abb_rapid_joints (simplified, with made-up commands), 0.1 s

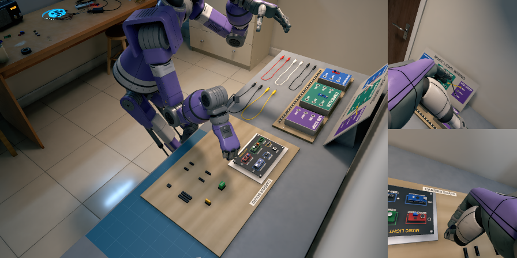R joints 37 8 33 125 -10 -106 16, 399 -428 80, 0 7 -100, 58 -81 -5, 2, tips 15 33 124, 17 54 125, 7 46 63, -10 43 56. L joints 73 16 -25 139 28 -102 100, 475 3 364, 34 -81 -48, -92 -38 0, 96, tips 15 12 123, 21 -106 124, 4 -106 125, -13 -107 122. Torso joints 433. Base. Camera 476 -1101 864, -21 69 -70, 96 26 -4
T_ROB_R: MoveAbsJ [37.0,7.9,32.6,125.4,-9.5,-106.2,16.4], v10, fine, tool0;
T_ROB_R: g_MoveTo 2.1;
T_ROB_R: Set_thumb [14.7,32.9,124.2];
T_ROB_R: Set_index [16.6,54.3,124.5];
T_ROB_R: Set_middle [6.9,45.7,62.5];
T_ROB_R: Set_ring [-9.9,43.4,55.9];
T_ROB_L: MoveAbsJ [73.1,15.7,-24.7,139.3,28.2,-102.2,99.6], v10, fine, tool0;
T_ROB_L: g_MoveTo 96.0;
T_ROB_L: Set_thumb [15.0,12.0,123.1];
T_ROB_L: Set_index [21.1,-105.6,124.2];
T_ROB_L: Set_middle [4.0,-106.2,125.3];
T_ROB_L: Set_ring [-12.6,-106.9,121.5];
Set_torso [433.0];
Set_base [0.0,0.0,0.0];

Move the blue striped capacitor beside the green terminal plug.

T_ROB_R: MoveAbsJ [30.3,14.8,38.4,126.8,8.8,-106.0,10.8], v300, fine, tool0;
T_ROB_R: g_MoveTo 0.0;
T_ROB_R: Set_thumb [21.0,68.3,107.3];
T_ROB_R: Set_index [23.8,20.6,103.6];
T_ROB_R: Set_middle [6.9,45.7,62.6];
T_ROB_R: Set_ring [-9.9,43.4,56.0];
